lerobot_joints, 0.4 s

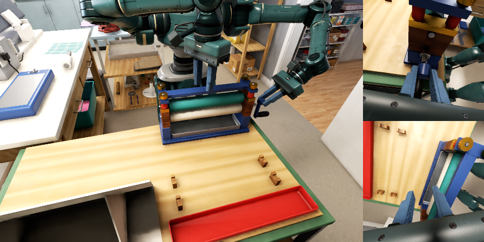R joints 113 24 -96 81 -69 96 121, 495 -93 276, 0 1 -100, -89 -45 -1, 34. L joints 99 66 -116 104 143 -52 97, 420 186 118, -4 -77 -64, -100 6 0, 23. Torso joints 406. Base. Camera 934 -265 548, -73 18 -66, 25 97 -1
{"right_j1.pos": 113.2, "right_j2.pos": 23.8, "right_j3.pos": -96.3, "right_j4.pos": 81.4, "right_j5.pos": -69.5, "right_j6.pos": 95.9, "right_j7.pos": 120.6, "right_grip.pos": 31, "left_j1.pos": 99.1, "left_j2.pos": 65.8, "left_j3.pos": -116.4, "left_j4.pos": 104.5, "left_j5.pos": 142.8, "left_j6.pos": -51.9, "left_j7.pos": 97.0, "left_grip.pos": 21, "t1.pos": 406.0, "forward.pos": 0.0, "left.pos": 0.0, "turn_left.pos": 0.0}

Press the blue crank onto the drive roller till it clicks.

{"right_j1.pos": 113.2, "right_j2.pos": 23.7, "right_j3.pos": -96.4, "right_j4.pos": 81.4, "right_j5.pos": -69.5, "right_j6.pos": 95.9, "right_j7.pos": 120.6, "right_grip.pos": 31, "left_j1.pos": 98.2, "left_j2.pos": 65.7, "left_j3.pos": -116.6, "left_j4.pos": 104.4, "left_j5.pos": 142.4, "left_j6.pos": -50.8, "left_j7.pos": 96.6, "left_grip.pos": 13, "t1.pos": 406.0, "forward.pos": 0.0, "left.pos": 0.0, "turn_left.pos": 0.0}
